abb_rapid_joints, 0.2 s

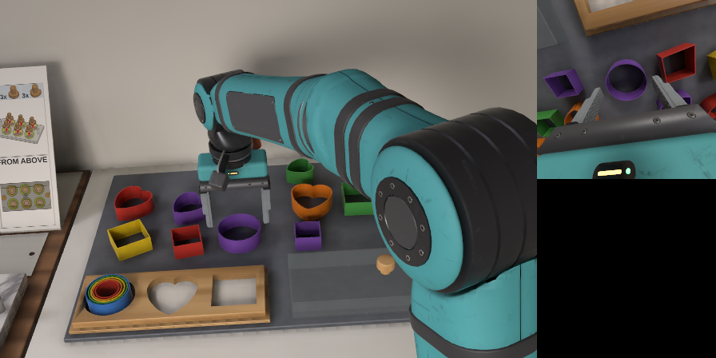R joints -16 9 102 0 69 22, 705 186 59, 0 0 -100, 10 99 0, 86. Camera -168 233 734, 82 -10 -57, -16 -99 -6
MoveAbsJ [-16.1,9.1,101.9,0.1,68.7,22.0], vmax, fine, tool0;
g_MoveTo 85.8;

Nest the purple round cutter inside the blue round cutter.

MoveAbsJ [-16.1,9.5,103.0,0.0,67.2,22.1], vmax, fine, tool0;
